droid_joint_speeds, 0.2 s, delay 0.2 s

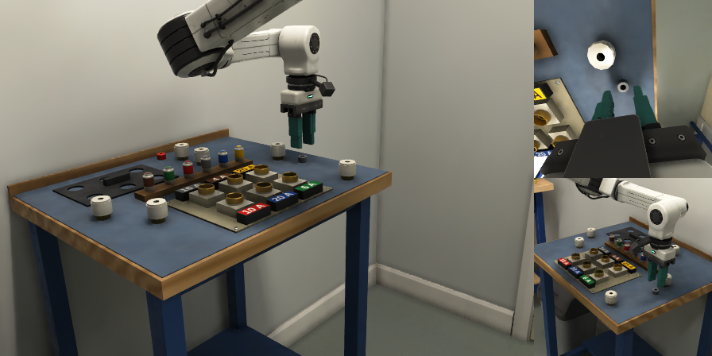R joints 6 63 99 103 -62 -89 -80, 499 -363 52, 0 0 -100, -53 -85 0, 34. Torso joints 527. Base. Camera 334 826 373, 20 -93 -32, -98 -20 -3

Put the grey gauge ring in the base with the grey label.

[-0.01, -0.09, 0.08, -0.11, 0.11, 0.09, 0.06, 0.64, 0.000, 0.000, 0.000, 0.00]
